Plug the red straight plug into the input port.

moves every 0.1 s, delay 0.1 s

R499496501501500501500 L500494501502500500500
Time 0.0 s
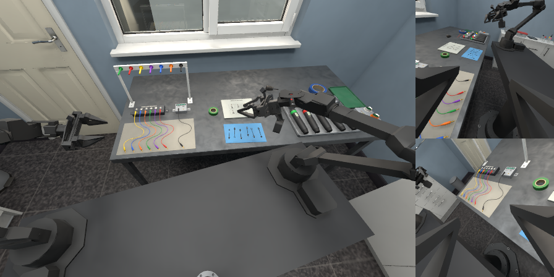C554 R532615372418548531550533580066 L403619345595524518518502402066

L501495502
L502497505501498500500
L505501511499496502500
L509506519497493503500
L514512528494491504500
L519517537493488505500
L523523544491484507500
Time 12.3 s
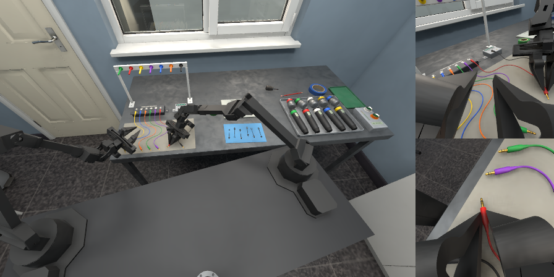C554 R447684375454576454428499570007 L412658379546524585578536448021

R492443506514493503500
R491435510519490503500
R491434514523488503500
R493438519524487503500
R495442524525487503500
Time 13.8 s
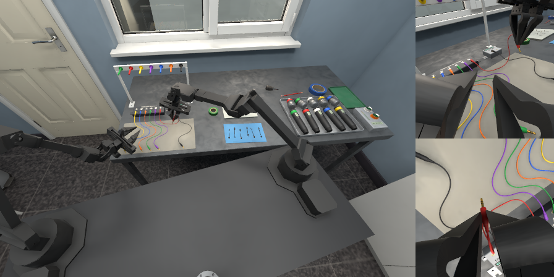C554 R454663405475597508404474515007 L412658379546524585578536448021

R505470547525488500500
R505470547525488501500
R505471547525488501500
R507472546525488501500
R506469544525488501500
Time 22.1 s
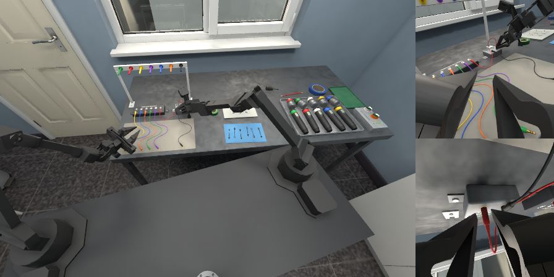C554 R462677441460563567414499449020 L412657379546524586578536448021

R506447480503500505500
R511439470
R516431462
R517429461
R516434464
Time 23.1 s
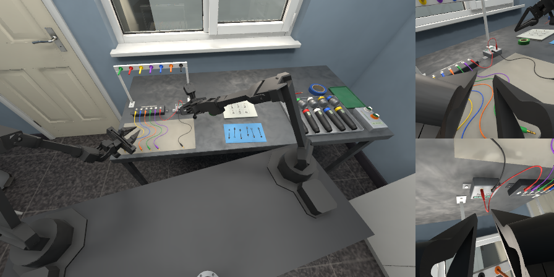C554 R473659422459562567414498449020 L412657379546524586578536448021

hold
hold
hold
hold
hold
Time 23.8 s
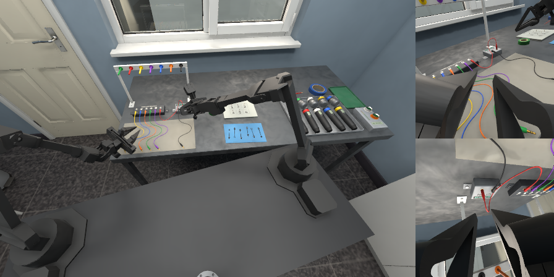C554 R473659422459563567414499449020 L412657379546524586578536448021

done
